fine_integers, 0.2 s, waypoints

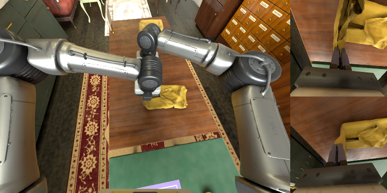R 561 -5 162, -8 7 -99, 2 -100 -7, 3. L 425 -3 160, 8 8 -99, 2 -100 -8, 4. Base. Head 0 64. Camera 222 -1 560, 44 0 -90, 0 -100 0
56073,-489,16158,-30682,-358,1229,333,42459,-318,15974,-30623,-210,-1261,424,0,0,0,0,11182

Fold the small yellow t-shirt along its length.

56132,-3958,16787,-30899,-340,1196,1,42556,-3624,16600,-30864,-190,-1282,0,-2,-6,9,-7,11180
